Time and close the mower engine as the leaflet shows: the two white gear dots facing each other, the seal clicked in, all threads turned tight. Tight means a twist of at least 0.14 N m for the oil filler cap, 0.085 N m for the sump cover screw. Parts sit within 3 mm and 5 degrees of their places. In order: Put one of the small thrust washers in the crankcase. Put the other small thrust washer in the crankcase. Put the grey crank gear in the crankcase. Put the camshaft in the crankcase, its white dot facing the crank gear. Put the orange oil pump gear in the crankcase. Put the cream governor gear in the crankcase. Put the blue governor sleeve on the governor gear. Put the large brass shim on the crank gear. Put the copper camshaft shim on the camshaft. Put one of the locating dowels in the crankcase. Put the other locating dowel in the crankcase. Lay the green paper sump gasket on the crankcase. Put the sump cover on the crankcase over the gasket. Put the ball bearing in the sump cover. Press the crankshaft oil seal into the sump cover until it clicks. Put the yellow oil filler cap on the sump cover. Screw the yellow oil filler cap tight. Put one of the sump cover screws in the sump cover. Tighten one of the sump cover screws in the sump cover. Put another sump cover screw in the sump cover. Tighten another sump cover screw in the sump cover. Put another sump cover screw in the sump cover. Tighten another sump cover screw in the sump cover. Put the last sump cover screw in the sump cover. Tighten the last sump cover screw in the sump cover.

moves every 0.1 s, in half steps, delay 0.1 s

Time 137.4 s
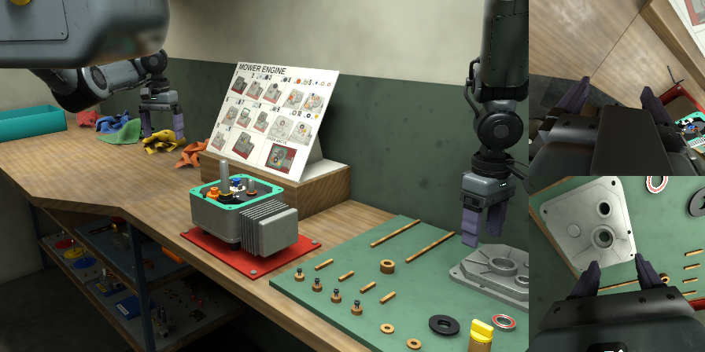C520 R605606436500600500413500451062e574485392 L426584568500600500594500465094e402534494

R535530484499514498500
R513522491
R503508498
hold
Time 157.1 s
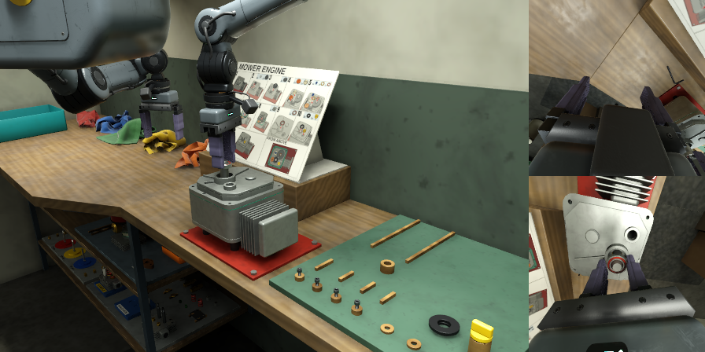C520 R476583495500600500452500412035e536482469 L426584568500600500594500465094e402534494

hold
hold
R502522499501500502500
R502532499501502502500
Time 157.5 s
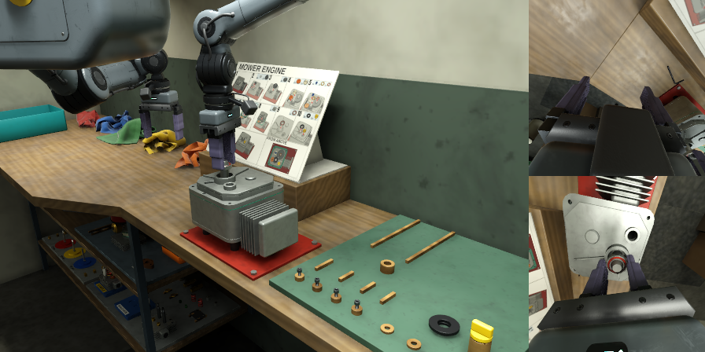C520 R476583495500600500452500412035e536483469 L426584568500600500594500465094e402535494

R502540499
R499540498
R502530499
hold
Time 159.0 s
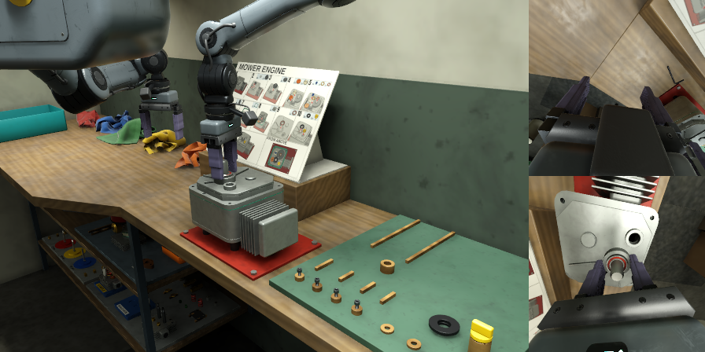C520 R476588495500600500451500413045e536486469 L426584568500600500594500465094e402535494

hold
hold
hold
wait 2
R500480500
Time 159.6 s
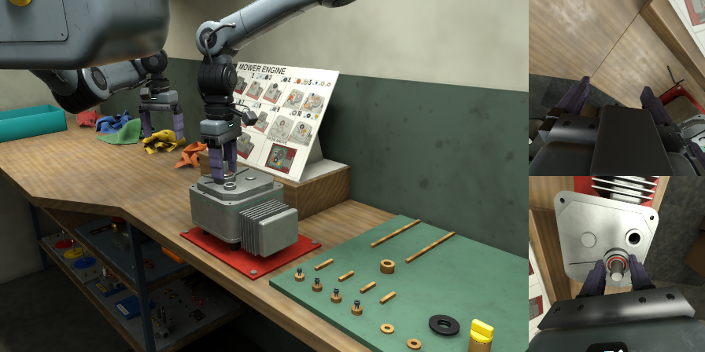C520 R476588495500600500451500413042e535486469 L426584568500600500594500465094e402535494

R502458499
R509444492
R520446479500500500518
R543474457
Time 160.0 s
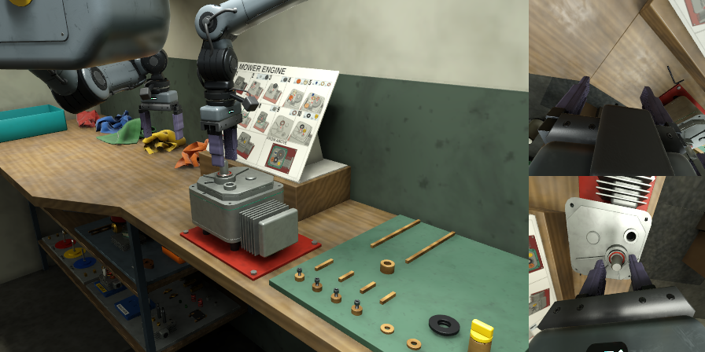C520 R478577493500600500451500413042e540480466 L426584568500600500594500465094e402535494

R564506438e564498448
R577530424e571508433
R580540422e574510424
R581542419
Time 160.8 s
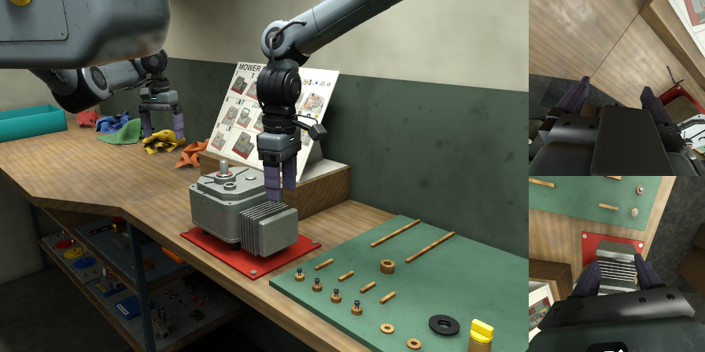C520 R512591460500600500451500413060e568484429 L426584568500600500594500465094e402534494

R581540419
R582540418
R584542420e515506367
R584542420e504504370
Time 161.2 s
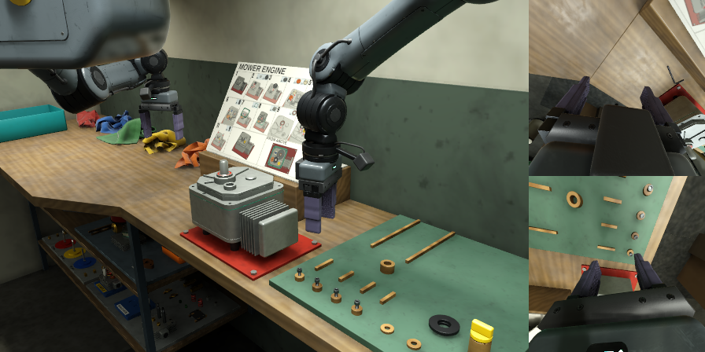C520 R530600442500600500451500413060e574486401 L426584568500600500594500465094e402534494

R582540418
R582540421
R582540421
R581540419
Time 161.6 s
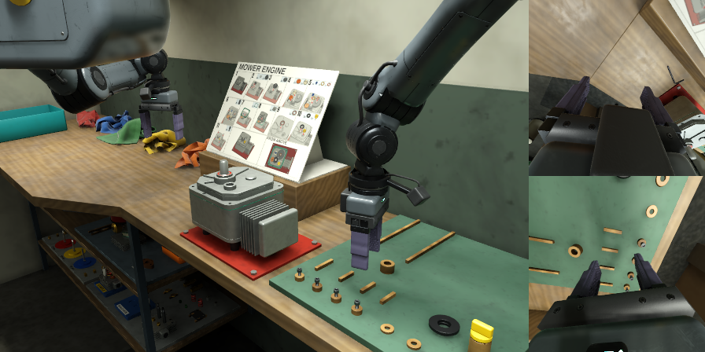C520 R548609424500600500451500413060e573484380 L426584568500600500594500465094e402534494

R582540421
R580538425
R572536428
R558528442
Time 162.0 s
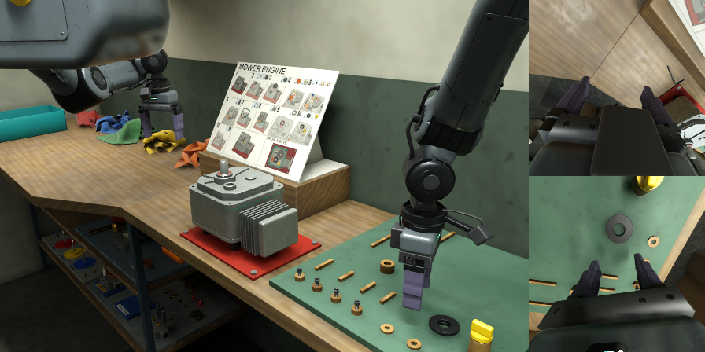C520 R565618407500600500451500413060e571481372 L426584568500600500594500465094e402534494

R539520462
R519510482
hold
hold
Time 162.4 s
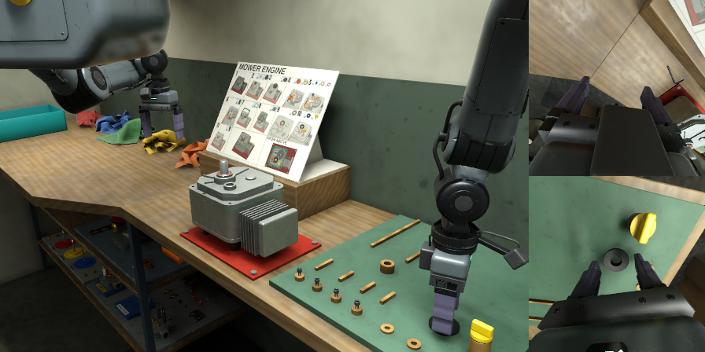C520 R571620402500600500451500413060e571482371 L426584568500600500594500465094e402534494

R500500500
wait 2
R499512503
R501522504
R499518503500498500500
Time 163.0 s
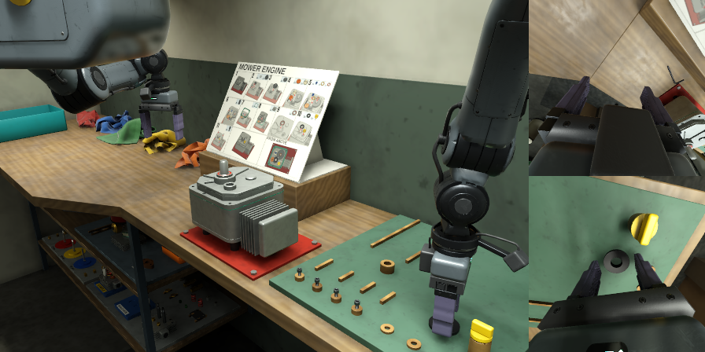C520 R571623402500600500451500413060e571483373 L426584568500600500594500465094e402534494

R500512500
hold
hold
R501500502500500500480
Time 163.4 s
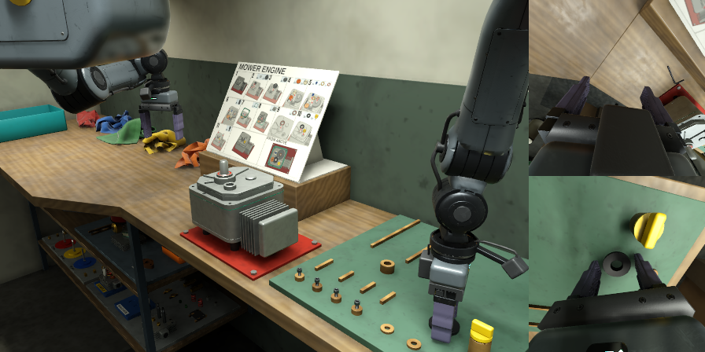C520 R571624402500600500452500412060e571484375 L426584568500600500594500465094e402534494

hold
hold
hold
hold
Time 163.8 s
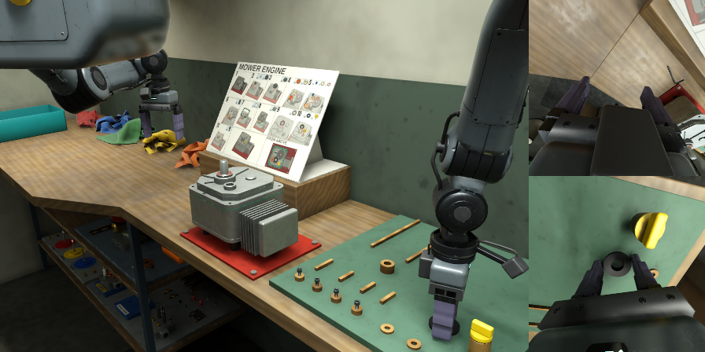C520 R571624402500600500452500412047e571484375 L426584568500600500594500465094e402534494

hold
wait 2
R497482502500500500490
R493464507
R477460523
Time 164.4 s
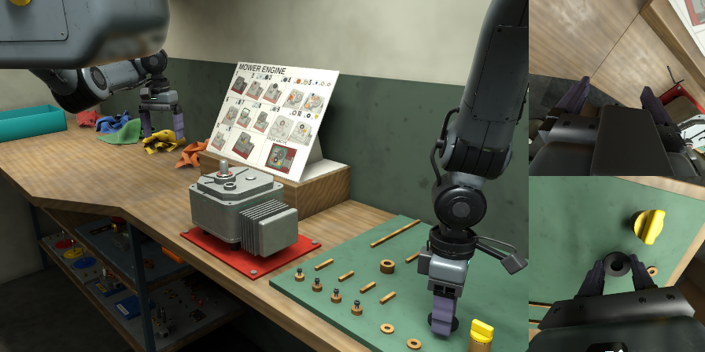C520 R570621403500600500452500412046e571482372 L426584568500600500594500465094e402534494

R454464543
R435464565
R425462575
R420462578
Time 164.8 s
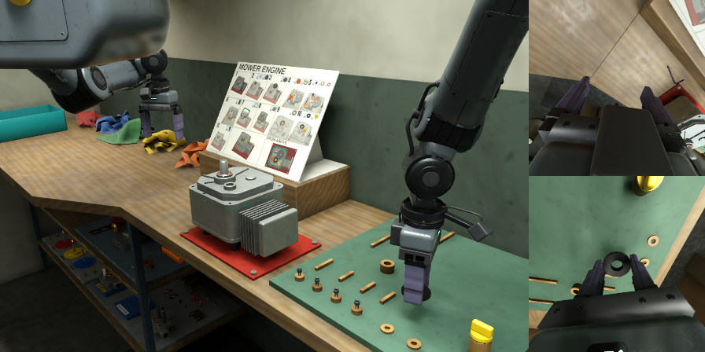C520 R557612416500600500452500412046e571482373 L426584568500600500594500465094e402534494

R418462579
R418460579
R421460580
R420462578
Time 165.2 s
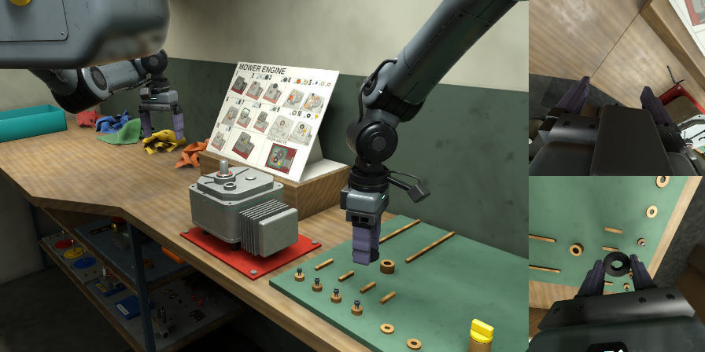C520 R539603433500600500452500412046e573486386 L426584568500600500594500465094e402534494

R420462578
R420462578
R421462580
R418460579498502501500e480512624
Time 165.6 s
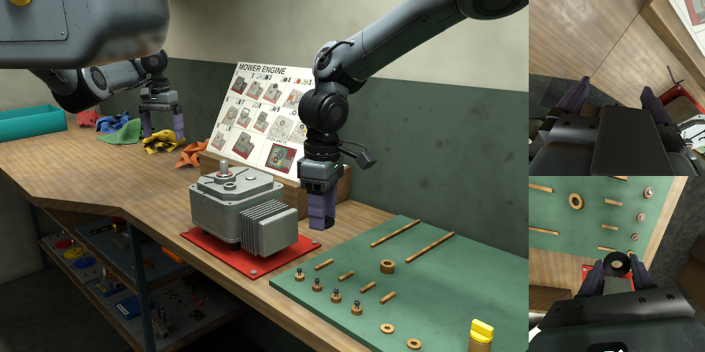C520 R522595450500600500452500412046e573492409 L426584568500600500594500465094e402534494

R418460579e469506627
R420460578e460498623
R420462578e450474627
R420462578e440454627
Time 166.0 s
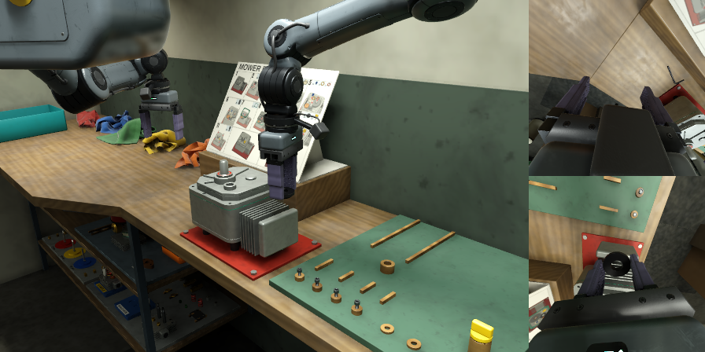C520 R504586468500600499451499413046e564490437 L426584568500600500594500465094e402534494

R420460578e434440617
R420460578e425454601
R421462577e421460587
R427466571e425456572 Le502502499
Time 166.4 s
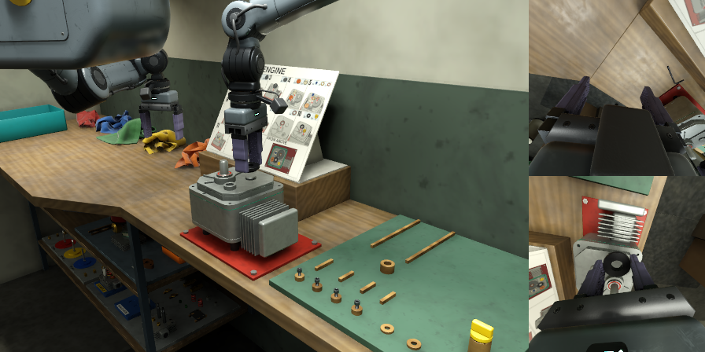C520 R486577485500600499451499413046e548479460 L426584568500600500594500465094e401534494

R437472561e436468555
R457492541
R473510525
R489514509
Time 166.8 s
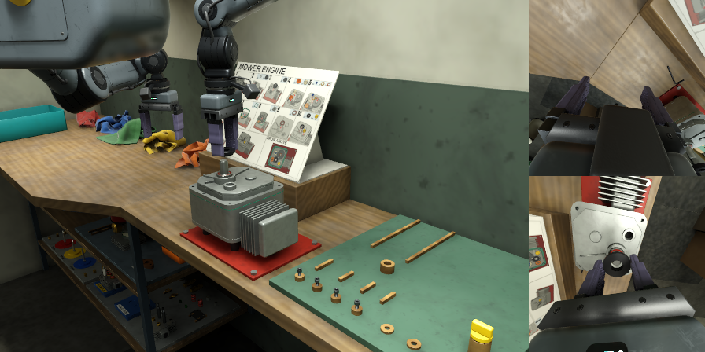C520 R476575495500600499451499413046e537476468 L426584568500600500594500465094e402534494

R499506503
hold
R500500500
hold
hold
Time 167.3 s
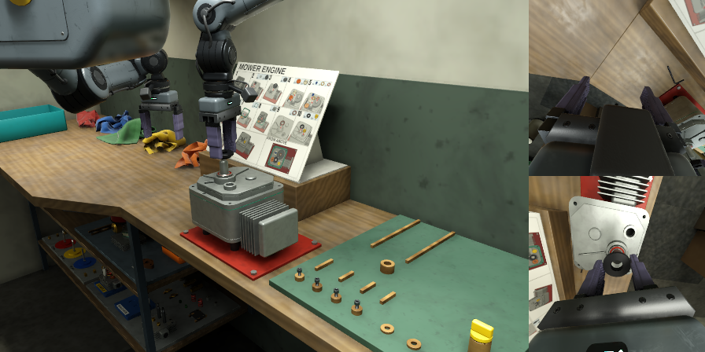C520 R476576495500600499451499413046e537477468 L426584568500600500594500465094e402534494

hold
R500508500
R500516500502500499500
R499516498
R500514500
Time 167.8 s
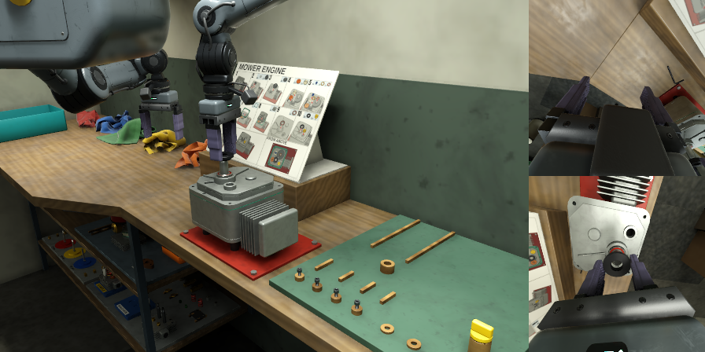C520 R476578495500600500451500413046e537478469 L426584568500600500594500465094e402534494

R503522501
R502532499
R500530500
R500522500
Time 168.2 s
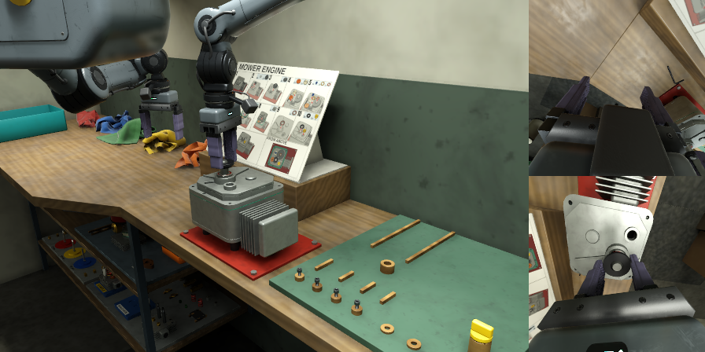C520 R476584495500600500451500413046e536482469 L426584568500600500594500465094e402534494

R500512500
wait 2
R500500500500500500510
R500500500500500500507
hold
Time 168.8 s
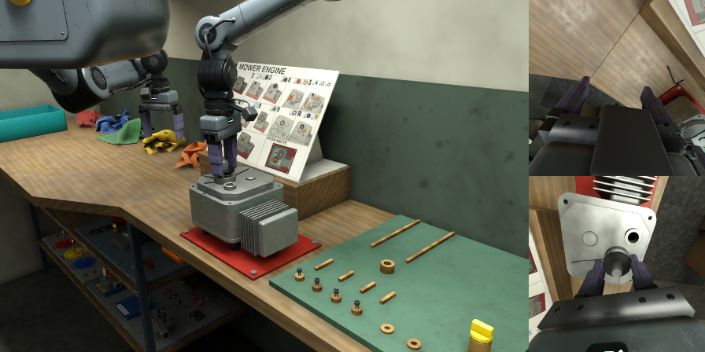C520 R476586495500600500451500413046e536483469 L426584568500600500594500465094e402534494

hold
hold
hold
R500496500
R498488501
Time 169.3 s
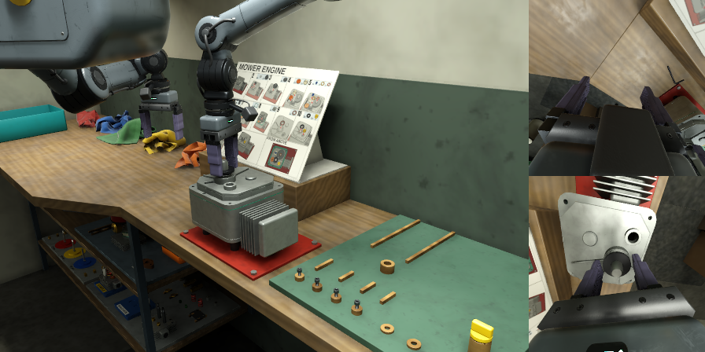C520 R476586495500600500451500413053e536483469 L426584568500600500594500465094e402534494

R499486503498500501472
hold
hold
hold
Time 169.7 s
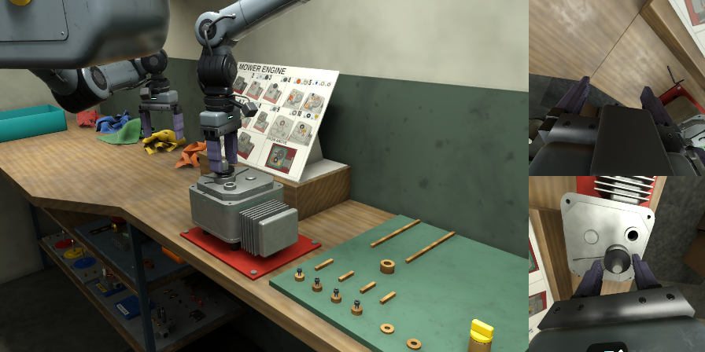C520 R476584495500600499451499413053e536482469 L426584568500600500594500465094e402534494

hold
hold
hold
hold
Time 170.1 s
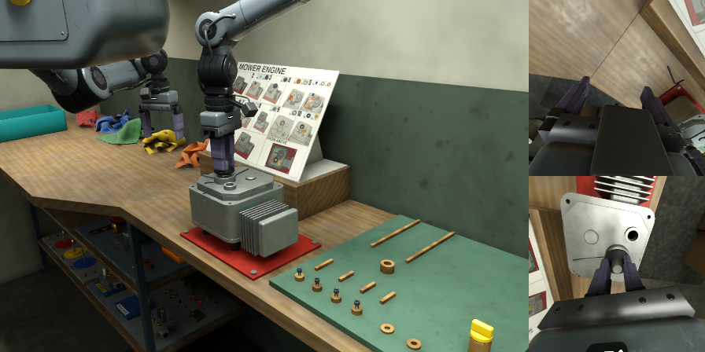C520 R476584495500600500451499413025e536482469 L426584568500600500594500465094e402534494

R501504497
R501512497
R501516497
R501522497
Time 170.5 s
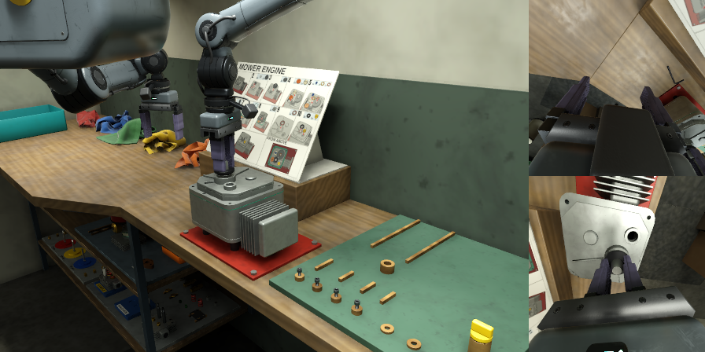C520 R476584495500600500451499413025e536483469 L426584568500600500594500465094e402534494

R501530494
R501532494e492514503
R501526494
R502526492
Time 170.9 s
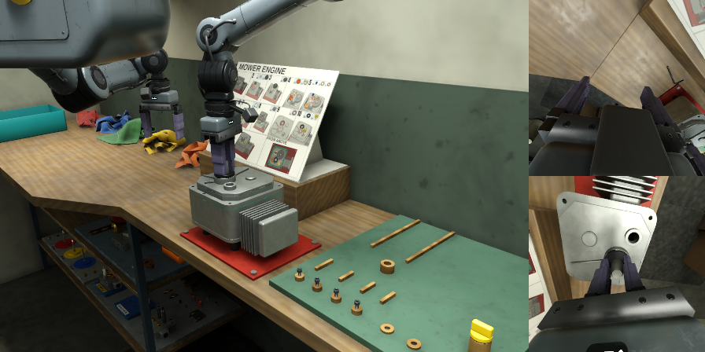C520 R476586495500600500452500413025e536483469 L426584568500600500594500465094e401534494

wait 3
R502528492
R502532492
hold
hold
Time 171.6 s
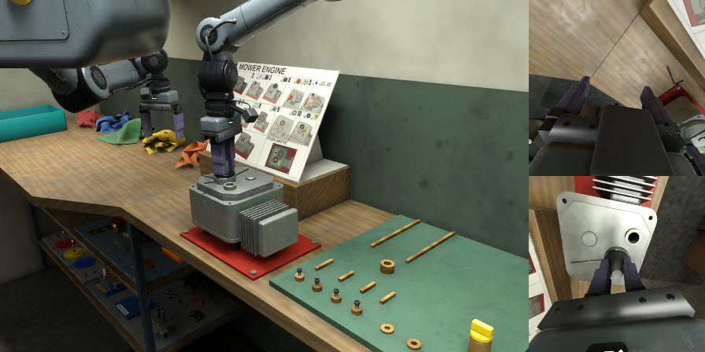C520 R476587495499600500452500413025e536483469 L426584568500600500594500465094e401534494

hold
R501510494
R502488499
R500460500
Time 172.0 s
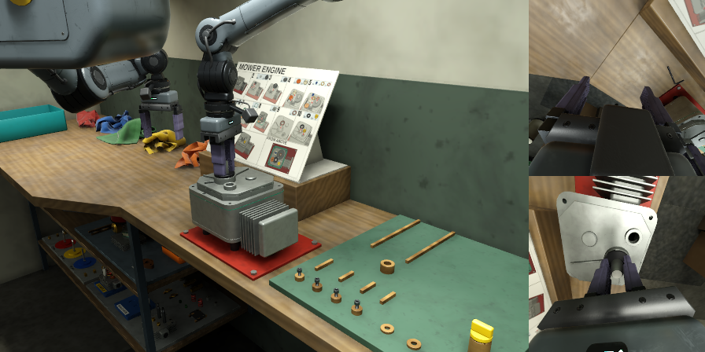C520 R476586495500600499452499413025e536483469 L426584568500600500594500465094e402534494

R503438501
R515440487
R531454467499502498497e535462477
R553482445499506498500
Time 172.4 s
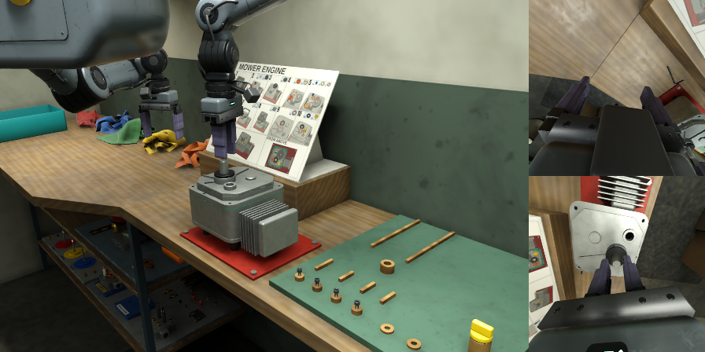C520 R479574492500600500451500413025e541475466 L426584568500600500594500465094e402534494

R569508427500508500500
R577524417500508500500
R580528415500508500500
R579528416500508500500e571508409
